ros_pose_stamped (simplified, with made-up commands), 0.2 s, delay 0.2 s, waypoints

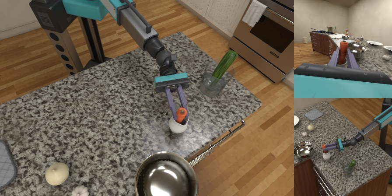R 725 -644 135, 46 -89 -5, -89 -46 -8, 29. Camera 688 -953 683, -15 52 -84, 95 31 2
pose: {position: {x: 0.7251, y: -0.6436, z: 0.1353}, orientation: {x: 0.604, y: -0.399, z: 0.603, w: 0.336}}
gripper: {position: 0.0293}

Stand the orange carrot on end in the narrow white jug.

pose: {position: {x: 0.7253, y: -0.6437, z: 0.1342}, orientation: {x: 0.602, y: -0.394, z: 0.605, w: 0.341}}
gripper: {position: 0.0593}
